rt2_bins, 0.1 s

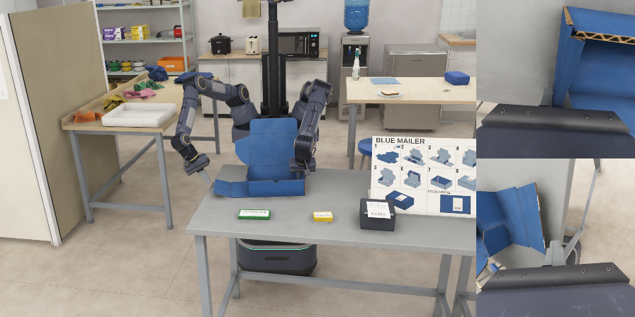R 567 -306 29, -3 47 -88, 5 -88 -47, 0. L 548 114 25, -41 -2 -91, 6 -100 -1, 9. Base. Camera 2391 0 912, -92 -8 -39, -7 100 -5

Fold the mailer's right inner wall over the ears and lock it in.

0 128 128 128 128 128 128 255 128 128 128 128 128 128 234 128 128 128
